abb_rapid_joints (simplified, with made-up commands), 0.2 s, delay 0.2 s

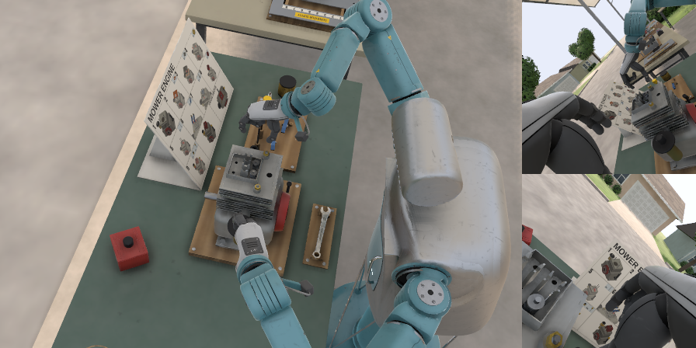R joints 150 42 -115 127 77 -79 92, 509 -177 1026, 12 -6 -99, 98 -15 12, 36, tips 16 11 124, 15 81 125, 6 44 74. L joints 106 65 -53 105 123 -73 -20, 479 211 1127, 13 -32 -94, -35 87 -34, 82, tips 15 2 125, 21 -96 126, 4 -96 125. Torso joints 186. Base. Camera 459 779 2169, 1 -59 -81, -99 -14 9
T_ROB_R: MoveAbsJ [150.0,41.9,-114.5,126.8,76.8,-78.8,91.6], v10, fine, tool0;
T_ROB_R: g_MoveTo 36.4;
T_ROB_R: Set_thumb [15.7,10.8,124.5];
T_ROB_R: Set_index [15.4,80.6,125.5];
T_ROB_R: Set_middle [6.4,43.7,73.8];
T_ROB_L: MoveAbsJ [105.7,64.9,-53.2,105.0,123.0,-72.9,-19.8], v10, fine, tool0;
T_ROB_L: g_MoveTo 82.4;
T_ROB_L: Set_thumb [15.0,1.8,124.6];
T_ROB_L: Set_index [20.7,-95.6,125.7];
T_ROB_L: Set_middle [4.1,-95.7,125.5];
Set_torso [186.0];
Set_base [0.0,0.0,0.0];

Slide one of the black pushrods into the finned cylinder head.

T_ROB_R: MoveAbsJ [146.2,57.0,-119.3,126.9,71.7,-59.9,54.5], v400, fine, tool0;
T_ROB_R: g_MoveTo 13.0;
T_ROB_R: Set_thumb [15.7,26.9,124.5];
T_ROB_R: Set_index [15.4,65.0,125.5];
T_ROB_R: Set_middle [6.4,43.7,73.3];
T_ROB_L: Set_thumb [15.0,2.2,124.8];
T_ROB_L: Set_index [20.7,-95.8,125.7];
T_ROB_L: Set_middle [4.1,-96.2,125.5];
